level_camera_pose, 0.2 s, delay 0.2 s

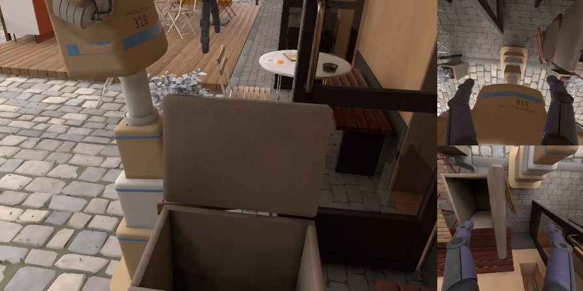R -12 201 877, 9 99 7, 17 -9 98, 126, tips 0 -75 146, 0 74 147. L -19 27 1212, 7 100 4, -6 5 -100, 126, tips 0 75 146, 0 -74 147. Camera 1512, 1 50 87, 100 -2 0
R497550469509599507517491598126t500500500i500500500 L495507553507600504494505400126t500500500i500500500

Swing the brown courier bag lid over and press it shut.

R508565482498595533527469591126
